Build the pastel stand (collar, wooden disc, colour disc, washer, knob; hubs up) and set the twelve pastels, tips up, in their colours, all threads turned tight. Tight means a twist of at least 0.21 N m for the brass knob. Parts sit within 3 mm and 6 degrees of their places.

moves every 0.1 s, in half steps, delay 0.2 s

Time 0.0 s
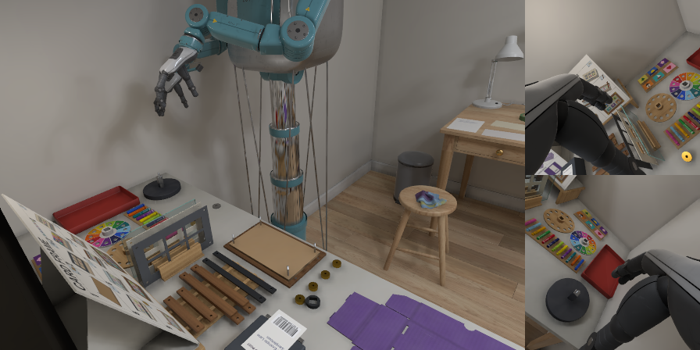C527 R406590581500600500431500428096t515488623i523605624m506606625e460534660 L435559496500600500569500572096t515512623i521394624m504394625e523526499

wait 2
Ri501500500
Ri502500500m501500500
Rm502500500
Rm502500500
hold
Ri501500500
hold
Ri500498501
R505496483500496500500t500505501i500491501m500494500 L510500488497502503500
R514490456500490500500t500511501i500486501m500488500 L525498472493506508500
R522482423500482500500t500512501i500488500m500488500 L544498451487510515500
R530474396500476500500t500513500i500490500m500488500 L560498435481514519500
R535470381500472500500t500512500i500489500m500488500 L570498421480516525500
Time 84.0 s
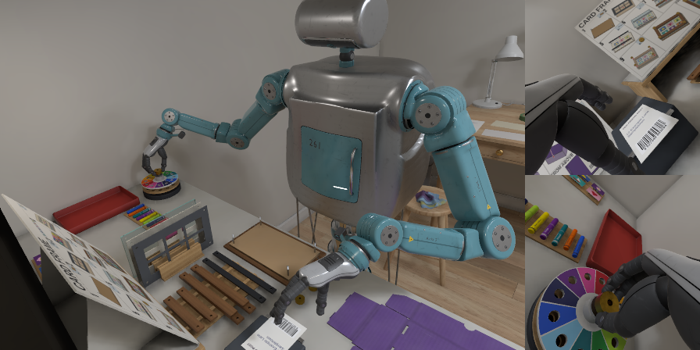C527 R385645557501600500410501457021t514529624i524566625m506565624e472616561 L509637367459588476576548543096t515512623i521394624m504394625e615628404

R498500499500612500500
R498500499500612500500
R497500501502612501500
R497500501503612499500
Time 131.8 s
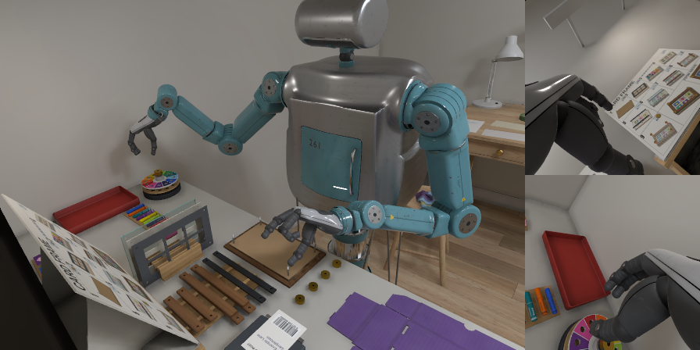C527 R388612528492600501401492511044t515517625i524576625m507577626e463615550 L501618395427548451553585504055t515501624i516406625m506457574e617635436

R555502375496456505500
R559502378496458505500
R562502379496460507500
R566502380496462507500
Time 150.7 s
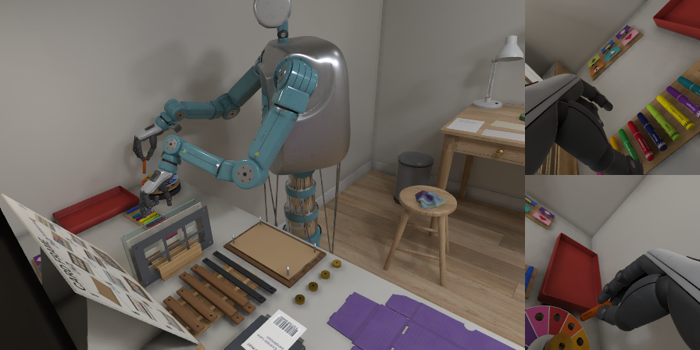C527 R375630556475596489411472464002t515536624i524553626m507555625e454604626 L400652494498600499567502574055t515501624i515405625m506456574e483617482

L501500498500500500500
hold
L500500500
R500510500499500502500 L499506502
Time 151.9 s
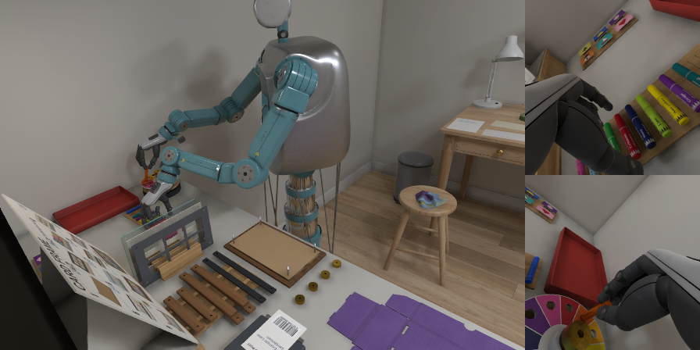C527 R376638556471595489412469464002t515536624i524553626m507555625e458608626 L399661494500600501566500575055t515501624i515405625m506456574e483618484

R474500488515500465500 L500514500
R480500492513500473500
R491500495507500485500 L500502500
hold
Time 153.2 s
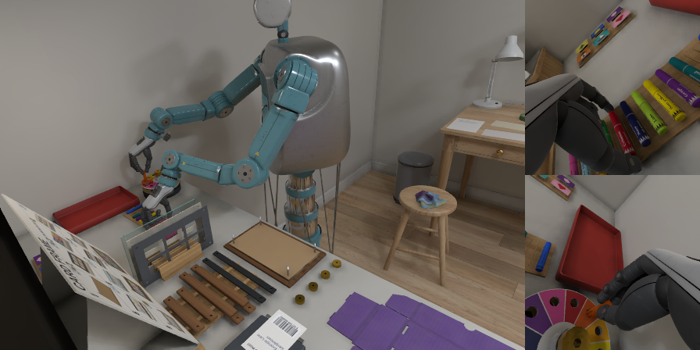C527 R371643554496600500408496462001t516537624i525552626m506554625e448598614 L399664494500600501566500575047t515496624i515411625m506456574e483617484

R498514499498500499500 Lt500493500i500506500m500500498
Lt500489500i500511500m500500497
Lt500488500i500512500m500500497
R500502500 Lt501487500i501513500m500500497
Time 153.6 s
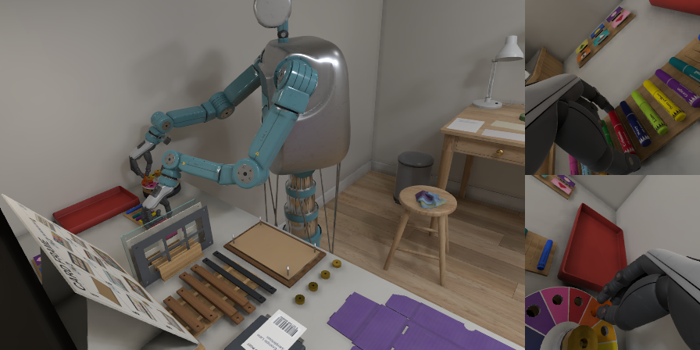C527 R371646554496600497408495462001t516537624i525552626m506554625e449599614 L399664494500600501566500575045t515494624i515412625m506456574e483617484

Lm500500497
Lm500500497
Rt500505498i499497499m500497499 L500490500m500500497
R500498500t500499500i500499500m500499500 L500470500
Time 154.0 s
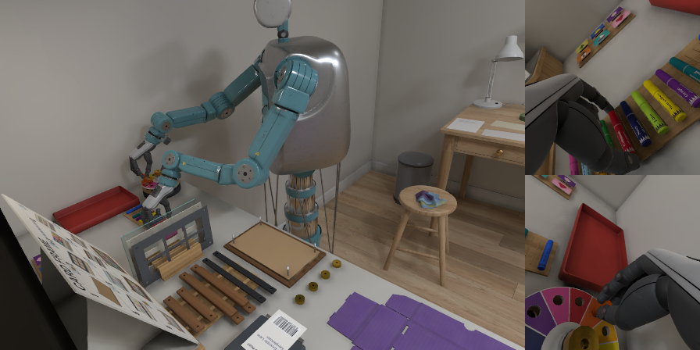C527 R371646554496600497408495462001t516537624i525552626m506554625e449599614 L399664494500600501566500575044t515493624i515413625m506456569e483617484

R500490500i500501500m500501500 L504448508494508506500m500500497
R500482500t500499500i500502500m500502500 L512436521483524516500
R500470500t500499500i500503500m500503500 L521432534472538523500m500500497
R500460500t500498500i500503500m500503500 L529430542466548529500
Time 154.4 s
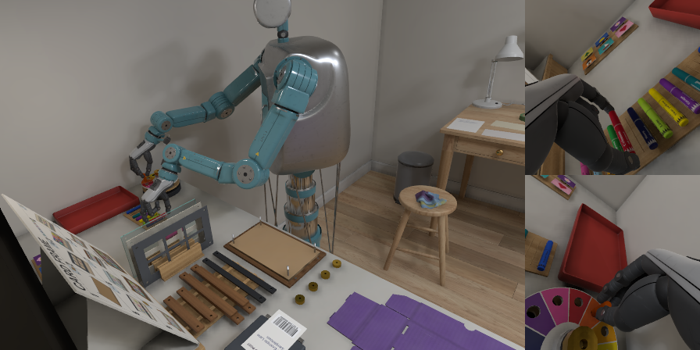C527 R371645554497600497408496462004t516535624i525553626m506555625e449599614 L399656495496600498569504572044t515493624i515413625m506456566e484617483

R506448495496494499500t500492500i499512499m500510500 L531428547464552535500
R519438485490480497500t500492500 L535430549465554539500m500499499e542498440
R536428471483464495500t500495500 L535430549468556542500
R548420458475448492500i500503500e489482528 L536430547471556546500
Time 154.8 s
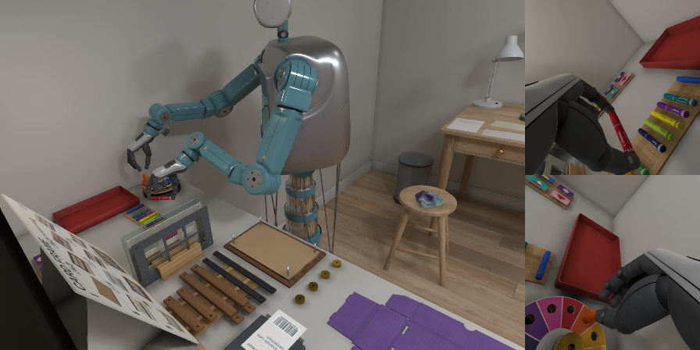C527 R372636553497600495409495459016t515530624i524561625m506562625e448597615 L404641503470593480584536541044t515493624i515413625m506456564e492620475

R557416451471440491500 L533430544477554547500
R558414447471436487500m501500500 L531434541481554547500
R559416445472434483500 L527442535486550544500
R557418444474436482500 L522452530490544541500e523470446
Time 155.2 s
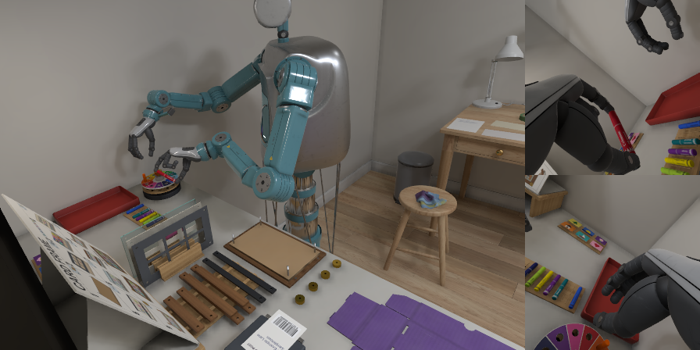C527 R382620544507597478429490430024t515527624i524566625m506566625e446594620 L410625512434573483574567499044t515493624i515413625m506455563e500617461

R554426448477442480500 L511464524492536533500
R548434452481446481500 L500474521494528525500
R545458455484456485500 L494486513497518516500
R543488461487468488500 L496494505498510508500
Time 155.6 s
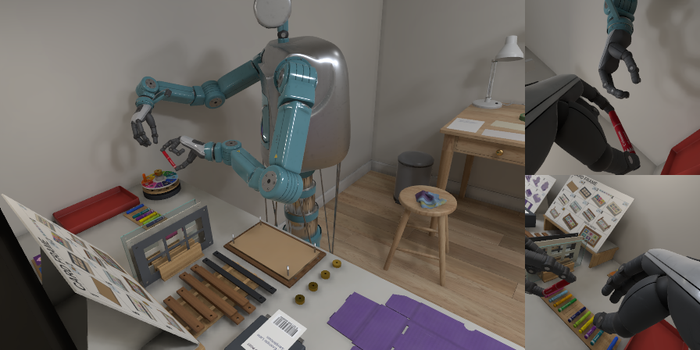C527 R395603532531590470464482409024t515527624i524566625m507566625e441586612 L413615519414552501550583475044t515493624i515413625m506455563e505611450

R539516470494480492500
R531534480 L499500502500500500500
R523540486
R516536488
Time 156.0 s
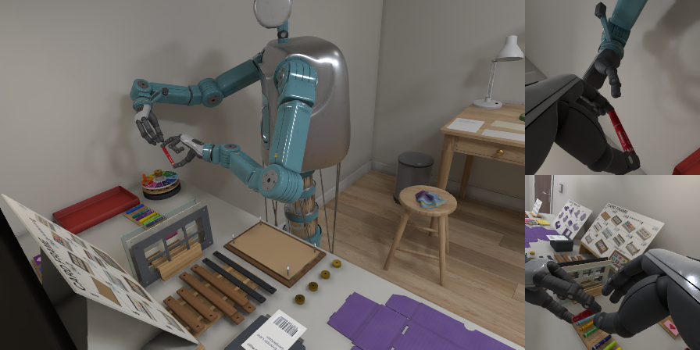C527 R404601525544585471482477404024t515527624i524566625m507566625e440582603 L412614520412547506544585471044t515493624i515413625m506455563e505610448

R511524491
hold
hold
L500500500
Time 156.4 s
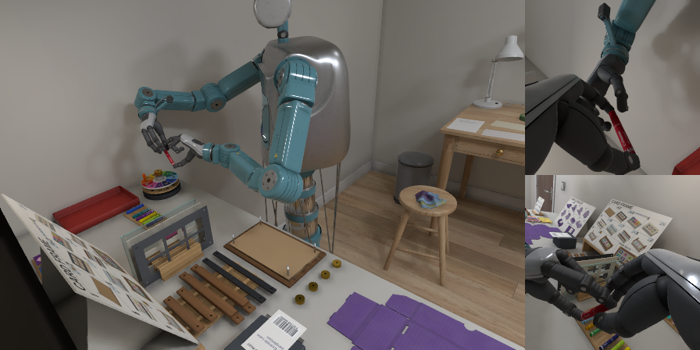C527 R407608523544585471482477404024t515527624i524566625m507566625e443587602 L412614520412547505544585471044t515493624i515413625m506455563e505610448

hold
Rt500503500i500498500m500497500
Rt500505500i500496500m500495500
Rt500505500i500496500m500495500
Rt500504500i500496500m500494500
Rt500504500i500496500m500494500
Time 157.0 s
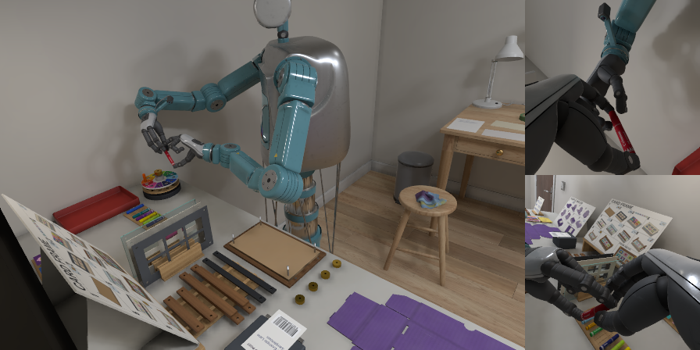C527 R407608523544585471482477404018t516530624i524564625m507563625e443587602 L412614520412547505544585471044t515493624i515413625m506455563e505610448

Rt500504500i500496500m500494500
Rt499505500i500496500m500494500
Rt499499500i500495500m500494500
Ri500495500m500499499
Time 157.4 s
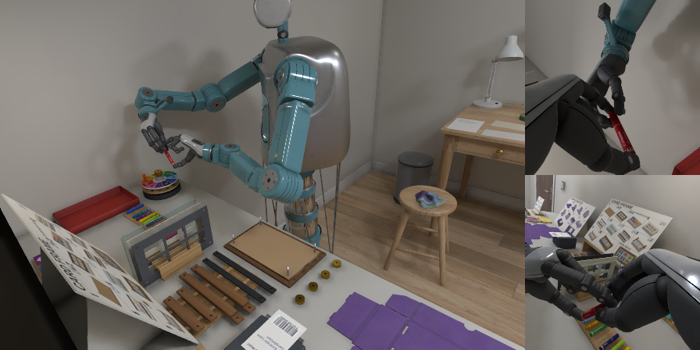C527 R407608523543585471482477404008t516534625i524559625m507556626e443587602 L412614520412547505544585471044t515493624i515413625m506455563e505610448

Ri500495500
Ri500495500
Rt500506499i499499499m499496499
Rt501510497i499498498m499494498
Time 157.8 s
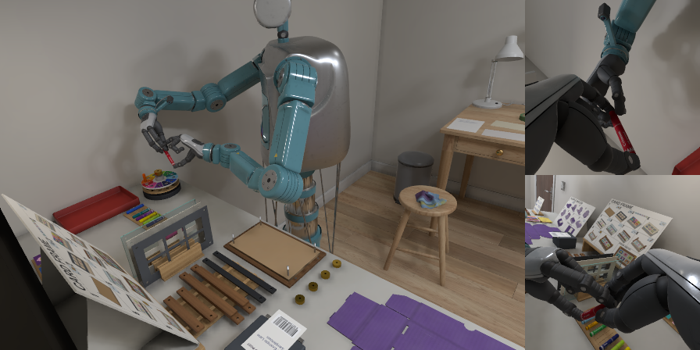C527 R407608523543585471482477404007t515532625i524554626m507555625e443587602 L412614520412547505544585471044t515493625i516413625m506455563e505610448

Rt501511497m499494498
Ri499497499
Rt500508498
Rm500495498
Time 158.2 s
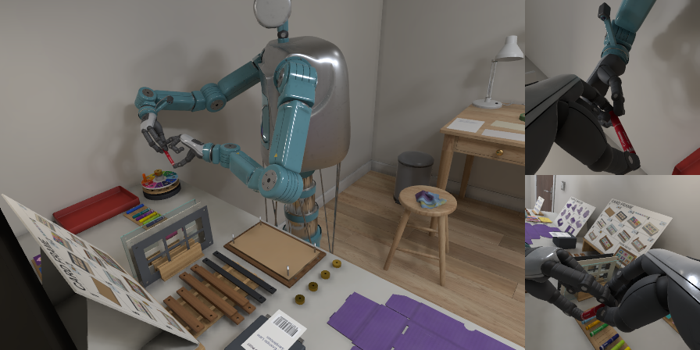C527 R407608523543585471482477404003t515535624i524554625m506553625e443587602 L412614520412547505544585471044t515493625i515413625m506455563e505610448

hold
hold
R497502501 L498502499t500494500i500506500
R496504501 L496502499t500501500i500501500
R494504500 Li500499500
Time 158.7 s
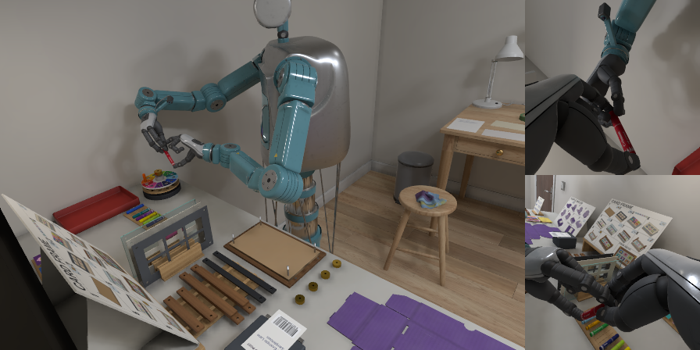C527 R407608523543585471482477404003t515535624i524554625m506553625e443587602 L412614520412547505544585471044t515493625i515413625m506455563e505610448

R489504501e494486500 L502498501t500501500i500498500
R479512502e490474497 L519490500t500502500i500498500
R465518506499506502500e488472498 L535486494501496496500t500503500i500497500
R459520519501522509500e494502534 L527502479503480484500t500505500i500495500m500501504
